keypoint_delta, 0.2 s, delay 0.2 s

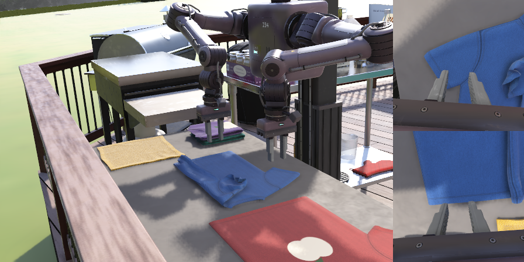R 30 501 1503, 0 100 -1, -92 0 -39, 33. L 210 501 1287, 0 100 0, -92 0 -39, 33. Base. Camera 1375, -2 30 95, 100 7 0

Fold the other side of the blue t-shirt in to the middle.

R528513512500499500500500500 L529513511501500500501500500
